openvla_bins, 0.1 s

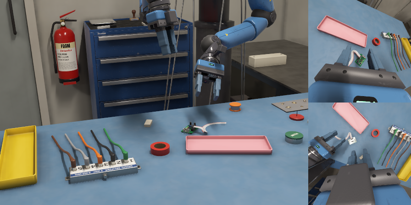R 48 -163 1180, 22 97 7, -67 21 -71, 22. L 176 -30 1248, -14 81 -58, -97 -22 -7, 51. Camera 525, -3 -94 -34

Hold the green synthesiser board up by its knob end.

128 128 128 128 128 128 60 121 129 131 122 152 124 139
